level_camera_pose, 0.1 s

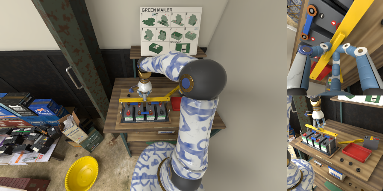R 6 530 461, 1 100 -1, -4 1 100, 7, tips 0 -17 146, 7 7 142, -6 7 142. Base. Camera 1549, 0 74 67, 100 0 0
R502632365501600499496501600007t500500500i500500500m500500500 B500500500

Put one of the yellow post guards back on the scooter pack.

R502633365500600499497501600000t500512494i494494495m506494495
